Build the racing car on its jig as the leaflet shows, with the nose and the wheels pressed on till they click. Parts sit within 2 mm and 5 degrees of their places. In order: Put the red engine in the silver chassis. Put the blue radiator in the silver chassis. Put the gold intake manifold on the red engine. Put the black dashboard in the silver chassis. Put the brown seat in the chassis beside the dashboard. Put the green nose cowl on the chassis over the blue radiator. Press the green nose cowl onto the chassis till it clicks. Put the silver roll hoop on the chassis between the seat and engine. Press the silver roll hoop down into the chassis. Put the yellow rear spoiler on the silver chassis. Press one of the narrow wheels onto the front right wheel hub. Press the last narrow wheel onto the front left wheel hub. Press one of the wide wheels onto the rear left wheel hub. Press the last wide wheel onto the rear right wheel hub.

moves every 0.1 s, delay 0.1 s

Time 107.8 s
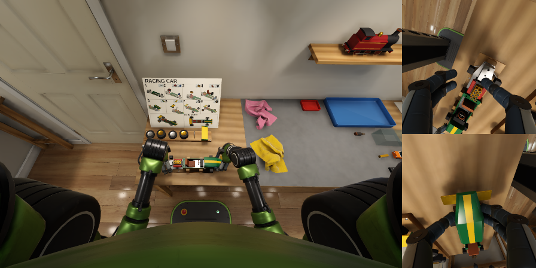C562 R520706314466594492500491400043t500469645i512528646m488531646e558652217 L456695308508597477471524593043t500531645i512470647m488470647e436653222 E500562

R500503499
R500503499
R500503499
R500503499
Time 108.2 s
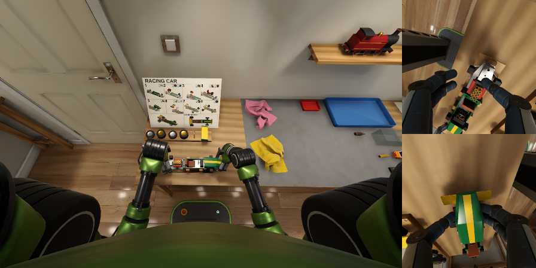C562 R520707314466594493500492400043t500469645i512528646m488531646e558652216 L456695308508597477471524593043t500531645i512470647m488470647e436653222 E500562

R500503499
R500503499
hold
hold
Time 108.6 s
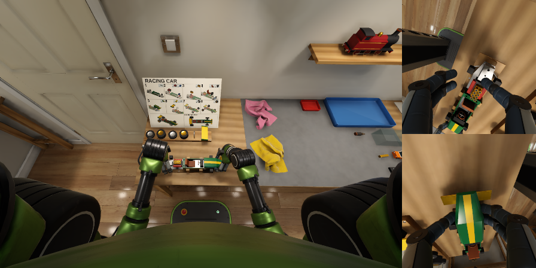C562 R520709314466594493500492400043t500470645i512528646m488531646e558652216 L456695308508597477471524593043t500531645i512470647m488470647e436653222 E500562

hold
R500500500t500516496i500487496m500486497 L500507500
Rt500499500i500499500m500499500 L500513500
R500499500t500499500i500501500m500501500 L499516499
R500497499t500498500i500502500m500502500 L499514499
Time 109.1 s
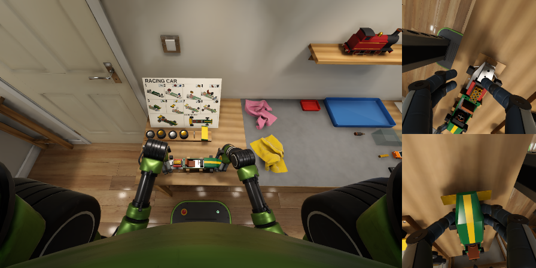C562 R520709314466594493500492400045t500469645i512528646m488532646e558652216 L456697308508597477471524593044t500531645i512470647m488470647e436653222 E500562

R500488499499502498500t500497500i500503500m500503500 L499509499
R498479498496505495500t500492500i500510500m500508500
R492473493492509489500t500492500i500510500
R485473486489513484500m500504500
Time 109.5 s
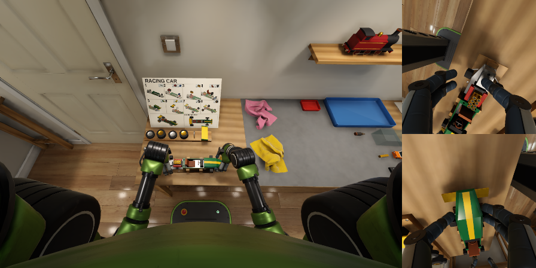C562 R520705313468594492497490400053t500464645i512532646m488536646e559652217 L456701308508597477471524593044t500531645i512470647m488470647e436653221 E500562

R480477480488515482500t500498500
R479482479489515482500 L500500500500501500500
R483494483491512486500
R489505489493508490500
